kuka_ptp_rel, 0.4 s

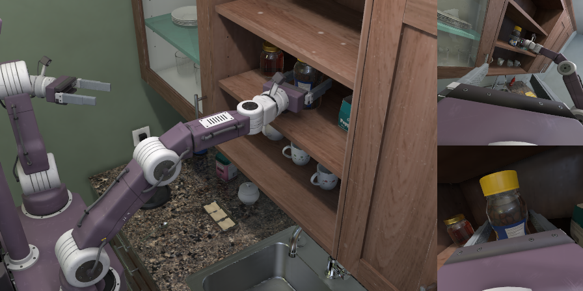R joints 1 41 49 91 17 89, 777 -124 777, 96 28 0, 28 -96 0, 94. L joints 81 -1 126 67 113 58, 299 267 699, 75 -66 -7, -64 -75 16, 110. Torso joints 993. Camera -75 -1086 1446, 41 71 -57, 86 -52 -3

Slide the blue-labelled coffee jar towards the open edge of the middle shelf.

R: PTP_REL {A1 -0.10, A2 0.10, A3 0.10, A4 0.56, A5 -0.09, A6 -0.59}
L: PTP_REL {A1 -0.21, A2 0.04, A3 -0.05, A4 0.13, A5 -0.17, A6 0.10}
